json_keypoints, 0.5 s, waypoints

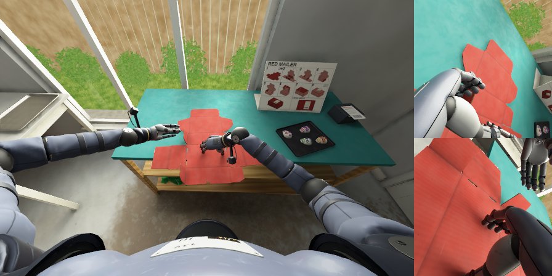R 507 -29 816, 17 0 -98, 17 99 3, 87, tips 14 -6 124, 21 96 126, 4 96 125, -12 96 122, -28 97 106. L 570 147 936, 15 -97 -18, -77 -23 60, 74, tips 15 -2 124, 21 -91 126, 4 -91 125, -12 -92 122, -27 -92 108. Base. Head 0 53. Camera 121 1 1450, 61 0 -79, 0 -100 0
{"right": {"points": [485.8, -29.2, 934.5, 497.7, -82.3, 814.9, 515.6, 23.4, 817.8], "thumb": [13.7, -6.5, 123.6], "index": [20.9, 95.5, 125.5], "middle": [4.0, 95.9, 125.4], "ring": [-12.4, 96.1, 121.6], "little": [-27.9, 96.9, 106.2]}, "left": {"points": [552.1, 263.2, 957.7, 534.2, 135.8, 964.0, 606.0, 157.3, 908.0], "thumb": [14.6, -2.5, 124.3], "index": [20.9, -91.2, 125.6], "middle": [3.9, -90.9, 125.2], "ring": [-12.4, -91.6, 121.6], "little": [-27.3, -92.4, 108.0]}, "base": [0.0, 0.0, 0.000], "head": [0.000, 0.921]}

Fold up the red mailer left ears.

{"right": {"points": [487.4, -32.5, 912.6, 498.4, -77.7, 792.8, 514.5, 13.1, 795.5], "thumb": [16.1, 3.1, 125.2], "index": [20.8, 94.9, 125.2], "middle": [4.1, 95.6, 125.4], "ring": [-12.4, 95.9, 121.6], "little": [-27.8, 96.9, 106.4]}, "left": {"points": [634.1, 280.7, 949.9, 644.4, 156.0, 977.0, 670.0, 171.7, 893.1], "thumb": [15.1, -5.1, 124.3], "index": [20.9, -89.0, 125.6], "middle": [3.9, -88.9, 125.2], "ring": [-12.4, -88.6, 121.6], "little": [-27.3, -91.2, 108.8]}, "base": [-0.3, 0.0, 0.000]}
